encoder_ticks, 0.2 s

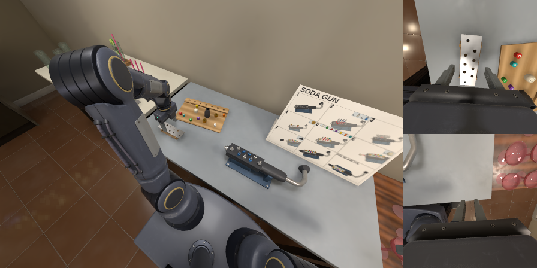R joints -11 -15 -33 108 -27 78 -17, 266 -420 182, 0 0 -100, -1 -100 0, 20. L joints -6 10 -43 110 -12 52 61, 330 429 66, 0 0 -100, 100 1 0, 72. Torso joints 496. Base. Head 33 54. Camera 33 39 620, 49 31 -81, 54 -84 0
1918,1874,1674,3277,1735,2940,1859,20,1974,2157,1553,3299,1910,2638,2743,72,496,0,0,2048,2418,2666

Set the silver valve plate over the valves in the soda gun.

1918,1874,1674,3276,1735,2942,1859,20,1959,2178,1522,3311,1934,2609,2722,72,496,0,0,2048,2418,2666
